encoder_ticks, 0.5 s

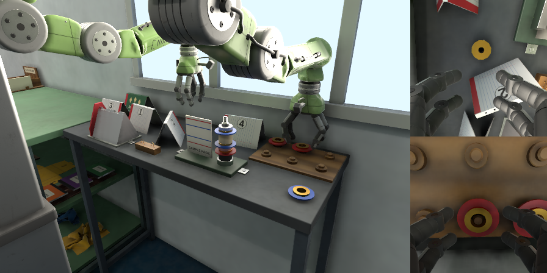R joints 2 29 22 39 145 109 49, 625 -212 40, 0 0 -100, -7 100 0, 58, tips 19 -37 147, 18 37 147, -18 38 147, -18 -37 147. L joints -5 -11 75 41 49 -132 65, 520 156 135, 0 0 -100, -98 -19 0, 41, tips 19 28 147, 18 -28 147, -18 -28 147, -18 28 147. Torso joints 813. Base. Camera -160 -495 384, 70 61 -38, 65 -76 -3
2065,2380,2304,2488,3695,3293,2610,58,19,-37,147,18,37,147,-18,38,147,-18,-37,147,1987,1923,2901,2514,2601,542,2786,41,19,28,147,18,-28,147,-18,-28,147,-18,28,147,813,0,0,2048

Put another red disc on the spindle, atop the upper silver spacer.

2066,2401,2262,2470,3719,3244,2638,32,19,-28,147,18,28,147,-18,28,147,-18,-29,147,1987,1922,2902,2515,2601,542,2786,41,19,28,147,18,-29,147,-18,-29,147,-18,28,147,813,0,0,2048
